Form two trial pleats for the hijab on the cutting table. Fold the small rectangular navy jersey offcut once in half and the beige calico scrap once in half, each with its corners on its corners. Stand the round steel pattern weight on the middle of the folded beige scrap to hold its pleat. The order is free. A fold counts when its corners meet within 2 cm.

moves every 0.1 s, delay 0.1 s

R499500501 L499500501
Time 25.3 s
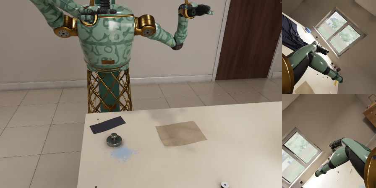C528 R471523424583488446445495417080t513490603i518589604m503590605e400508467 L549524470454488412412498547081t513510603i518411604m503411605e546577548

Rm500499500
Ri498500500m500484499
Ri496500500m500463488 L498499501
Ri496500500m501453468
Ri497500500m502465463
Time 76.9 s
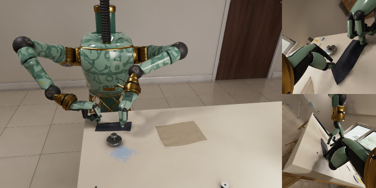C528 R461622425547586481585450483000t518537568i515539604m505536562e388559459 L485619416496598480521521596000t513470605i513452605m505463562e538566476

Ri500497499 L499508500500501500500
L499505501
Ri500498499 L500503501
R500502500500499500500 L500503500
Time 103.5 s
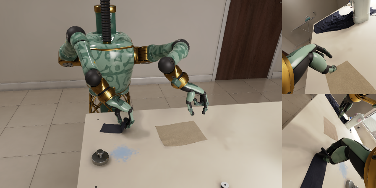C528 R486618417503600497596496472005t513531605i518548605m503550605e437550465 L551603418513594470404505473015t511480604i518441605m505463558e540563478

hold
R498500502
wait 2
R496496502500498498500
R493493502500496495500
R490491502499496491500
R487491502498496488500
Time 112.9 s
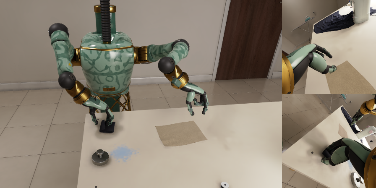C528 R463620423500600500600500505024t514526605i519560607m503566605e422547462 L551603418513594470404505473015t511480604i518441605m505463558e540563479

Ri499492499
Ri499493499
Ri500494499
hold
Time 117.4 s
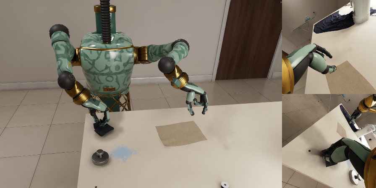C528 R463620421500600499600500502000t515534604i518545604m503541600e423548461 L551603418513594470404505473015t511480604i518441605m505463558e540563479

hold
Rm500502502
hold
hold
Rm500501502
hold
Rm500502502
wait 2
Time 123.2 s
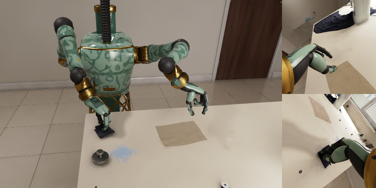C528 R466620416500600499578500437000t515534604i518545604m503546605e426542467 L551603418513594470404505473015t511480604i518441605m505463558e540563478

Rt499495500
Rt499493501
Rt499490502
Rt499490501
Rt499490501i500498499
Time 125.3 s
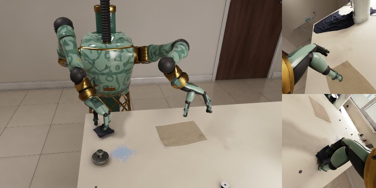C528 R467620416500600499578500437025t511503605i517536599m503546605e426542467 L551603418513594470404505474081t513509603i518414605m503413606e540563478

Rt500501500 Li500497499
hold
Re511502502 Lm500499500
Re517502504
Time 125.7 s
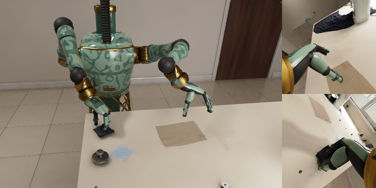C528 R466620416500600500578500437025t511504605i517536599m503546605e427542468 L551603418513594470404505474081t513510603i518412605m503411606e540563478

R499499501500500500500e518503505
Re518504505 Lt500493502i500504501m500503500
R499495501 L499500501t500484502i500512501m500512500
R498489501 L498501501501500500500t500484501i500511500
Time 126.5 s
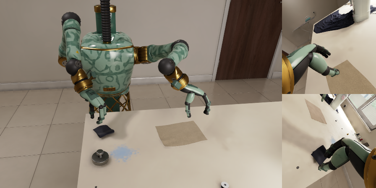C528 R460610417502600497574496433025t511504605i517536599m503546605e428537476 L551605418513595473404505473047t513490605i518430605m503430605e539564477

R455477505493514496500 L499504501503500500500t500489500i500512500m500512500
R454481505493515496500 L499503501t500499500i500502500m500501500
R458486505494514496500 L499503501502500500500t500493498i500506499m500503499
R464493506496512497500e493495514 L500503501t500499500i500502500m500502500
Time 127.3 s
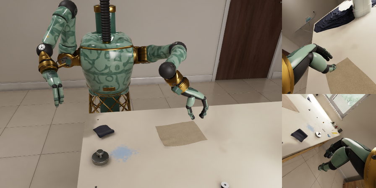C528 R427597419508597476542475413025t511504605i517536599m503546605e425530491 L551608418512597479404506473022t513477604i518443605m503441605e537565475

R465493505495512497500e501501498 L498503501502500500500t500501500i500501500m500501500
R474496503496509497500e498500497 L498502501502500500500t500494499i500505499m500503500
R483498503497506498500e498500497 L499502501502500500500t499505502i500497501m500500501
R491499502499504500500 L500502501
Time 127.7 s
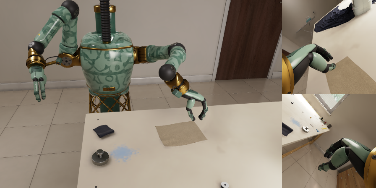C528 R413594421509594466525465410025t511504605i517536599m503546605e426530492 L551609418512598483404507473015t513473603i518447604m503444605e536566474

L500502501501500500500
hold
hold
Lt500501500
hold
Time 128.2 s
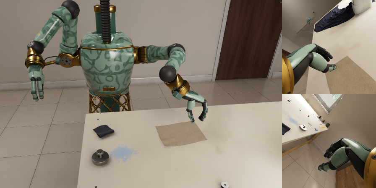C528 R412594421508594466524466409025t511504605i517536599m503546605e427530492 L551610417512598484404507473021t512477605i518444605m503443605e535567473

hold
L500506501504500502500
L500513501508499505500
L500518501509499505500
L500519502508500505500
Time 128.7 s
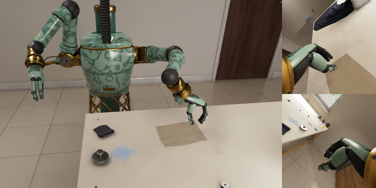C528 R413594421508594466524466409025t511504605i517536599m503546605e427530492 L551615418506600494404504473021t512478605i518444605m503443605e532570470

L500516502506500503500
L500512502504500502500
L499508502
L499504502
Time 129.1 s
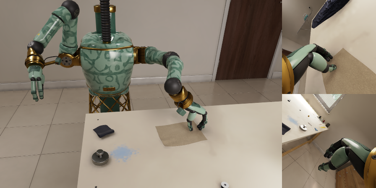C528 R412594421508594466524466409025t511504605i517536599m503546605e427530492 L551621418502600501404502473021t512478605i518444605m503443605e530574468

L499502502
hold
Lt500501500
hold
hold
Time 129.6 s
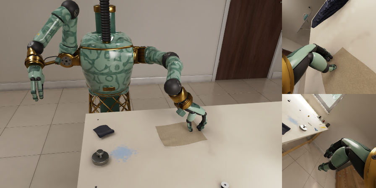C528 R412594421508594466524466409025t511504605i517536599m503546605e427530492 L551621418502600500404502473021t513477604i518444605m503443605e530574468

L500501502500503500500
L500502502500507500500t500502500
L500502502500510500500
L499501502500512499500
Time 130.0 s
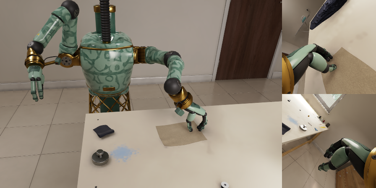C528 R412594421508594466524466409025t511504605i517536599m503546605e427530492 L551621418502600500402502482021t514477604i518444605m503443605e533573470

L499501502500512499500
L500501502500511500500
Lt499502501
L500501502500502500500t498502501
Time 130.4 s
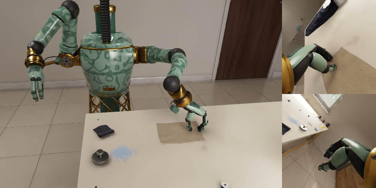C528 R412594421508594466524466409025t511504605i517536599m503546605e427530492 L551621418502600500400502496022t514478604i518444605m503443605e537571473

hold
hold
L499502501t499496500i500504500m500504500
Lt500494500i500505500m500505500
Li500505500m500505500
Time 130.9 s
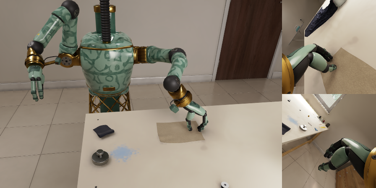C528 R412594421508594466524466409025t511504605i517536599m503546605e427530492 L551621418502600500400502497017t513476605i518447605m503446605e537571473

L500503502t500494500i500506500m500505500
Lt500494500i500506500m500505500
Lt500494500i500506500m500505500
Lt500494500i500506500m500506500
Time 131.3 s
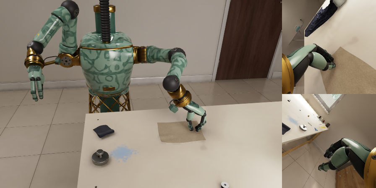C528 R412594421508594466524466409025t511504605i517536599m503546605e427530492 L551621418502600499400502497005t513470605i518453606m503452605e537571473

Lt500493499i500506499m500506499
Lt500493499i500507498m500506499
Lt500493499m500505500
Lm500504500
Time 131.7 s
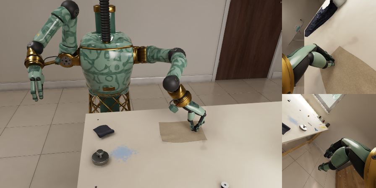C528 R412594421508594466524466409025t511504605i517536599m503546605e427530492 L551621418502600500400502497000t512466605i518458605m503459605e537571473

Lt501493498i499503499m500501499
Lt502485495i498509497m501503498
Lt503478490i498514493m501506496
L501499501t503476489i498516492m501507496
L501496502
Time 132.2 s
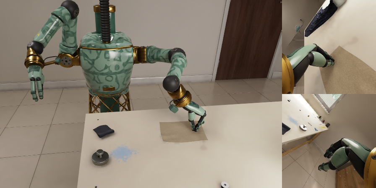C528 R412594421508594466524466409025t511504605i517536599m503546605e427530492 L551621418502600500400502497000t512462604i517458605m504460605e537571473

L500493502t504479490
L499493502i498515493
hold
Lt502492497i499507498m499502499
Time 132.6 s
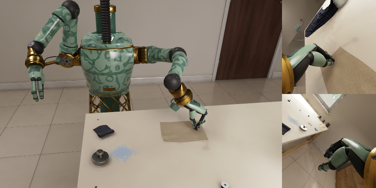C528 R413594421508594466524466409025t511504605i517536599m503546605e427530492 L551619418502600500400502497000t512461604i518458605m505460605e537570473

Lt500498498i500503499m498500500
Lt500501499i500501499m498498500
Li500501500
L500499502t500502500i500499501m500497501
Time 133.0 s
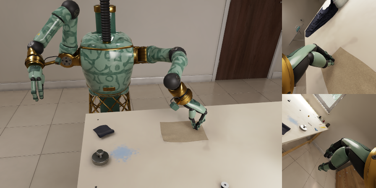C528 R413594421508594466524466409025t511504605i517536599m503546605e427530492 L551619418502600500400502497000t512464604i518457606m503458605e537570473

L502499503t500508500i501493501m499491501
L503499503501500501500t500515501i500486501m499486501
L503499502t500515500i500485500m500486500
L502500502500499501500i499490499m501491500
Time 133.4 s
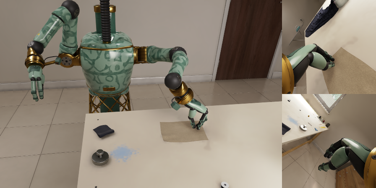C528 R413594421508594466524466409025t511504605i517536599m503546605e427530492 L552619418501600501400501497012t512473604i519450607m502448606e537570474

L503500503i499493498
Lt501501500i500497499
Li500499499
hold
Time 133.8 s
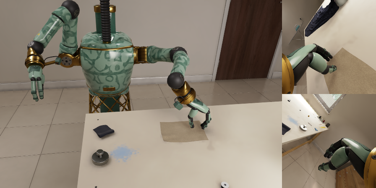C528 R413594421508594466524466409025t511504605i517536599m503546605e427530492 L553619419501600500400501496026t512480604i518442606m503442606e538570474

hold
hold
L500503502501500501500
L501506503
L500506502501500500500
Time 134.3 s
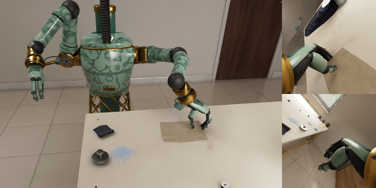C528 R413594421508594466524466409025t511504605i517536599m503546605e427530492 L554620419500600501400500496026t513480604i518442605m503441606e538571474

L500504502
L499503502
L499502502
Li500499500
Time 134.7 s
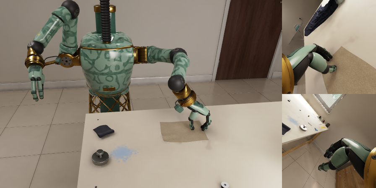C528 R412594421508594466524466409025t511504605i517536599m503546605e427530492 L554621419500600502400500496025t513480604i518442605m503442605e538571474

L499502501
hold
Lm501499500
hold
Li499499501
hold
L500503501
hold
Lm499500500
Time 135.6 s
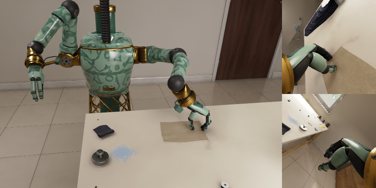C528 R412594421508594466524466409025t511504605i517536599m503546605e427530492 L554621419500600502400501496026t513480604i517442605m504441605e538571473

hold
Li501499500
hold
Li501498500
hold
Lt500497500i500503500m500504500
L500504501t500496500i500504500m500505500
Li500504500
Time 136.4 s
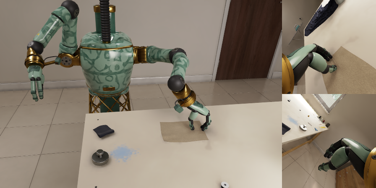C528 R412594421508594466524466409025t511504605i517536599m503546605e427530492 L554621419500600502400500496023t513479604i518443605m503443605e538572473

Lt500496500i500504500m500505500
Lt500496500i500504500m500505500
Lt500496500i500504500m500505500
L500504502t500496500i500504500m500505500
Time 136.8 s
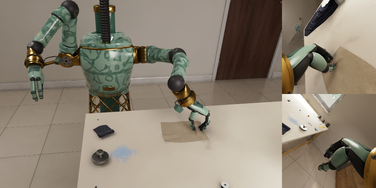C528 R412594421508594466524466409025t511504605i517536599m503546605e427530492 L554621419500600502400500496014t512476604i518449605m503450605e538572473

Lt500495500i500504500m500505500
L501503502t500495500i500504500m500505500
Lt500494500i500504500m500505500
L501504501t500494500i500504500m500505500
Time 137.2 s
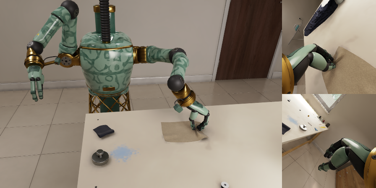C528 R412594421508594466524466409025t511504605i517536599m503546605e427530492 L553621419500600502400500496006t513473605i518453605m503455605e538571473

Lt500493499i500504500m500505500
Lt500492499i500504500m500505500
L502504502i500505500
Lt501497499i500505499m500502499
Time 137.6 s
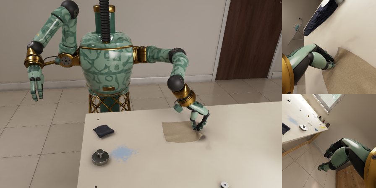C528 R412594421508594466524466409025t511504605i517536599m503546605e427530492 L554621419500600502400500496000t512470605i518457606m503460606e538571473

Lt501493498i500503499m501503499
Lt502484495i499508497m501506497
L501503501t502476491i498512495m501508496
Lt503473489i498514493m501509495
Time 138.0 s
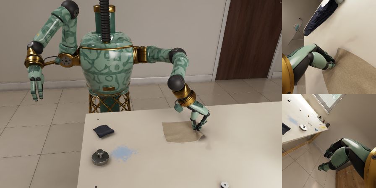C528 R412594421508594466524466409025t511504605i517536599m503546605e427530492 L554621419500600502400500496000t513469605i518459605m503461606e538571473

hold
L500503502t503475489
hold
Li498514493
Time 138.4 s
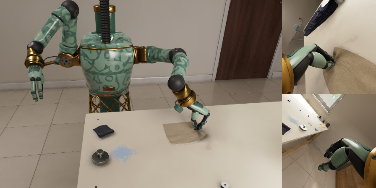C528 R412594421508594466524466409025t511504605i517536599m503546605e427530492 L554621419500600502400500496000t512467605i518459605m504461606e538571473

hold
hold
hold
hold
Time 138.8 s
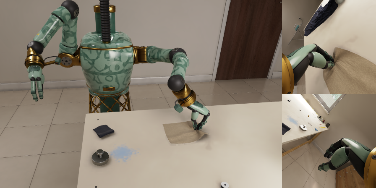C528 R412594421508594466524466409025t511504605i517536599m503546605e427530492 L554621419500600502400500496000t511467605i518459605m504461606e538571473

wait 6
L500501501
L500498501
L500496502
L499494502
L499492502
